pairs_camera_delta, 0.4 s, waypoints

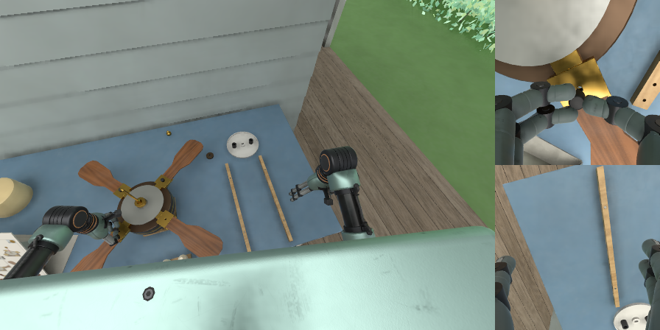R 237 106 714, 0 50 86, -99 9 -5, 126, tips 0 -75 146, 12 74 147, -12 74 147. L -498 247 736, -4 43 90, 51 78 -35, 5, tips 0 13 130, 12 -10 132, -12 -7 130. Base. Camera 917, 0 -50 -87

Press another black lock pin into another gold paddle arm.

R: position x=+0 y=+0 z=+0 thumb thumb_x=+0 thumb_y=+0 thumb_z=+0 index index_x=+0 index_y=+0 index_z=+0 middle middle_x=+0 middle_y=+0 middle_z=+0 | L: position x=+1 y=+4 z=+7 rotation rx=-0.1 ry=-0.2 rz=-0.4 grip=-5 thumb thumb_x=+0 thumb_y=-13 thumb_z=-9 index index_x=+0 index_y=+16 index_z=-12 middle middle_x=+0 middle_y=+9 middle_z=-5 | base forward=+0 left=+0 turn_left=+0.0
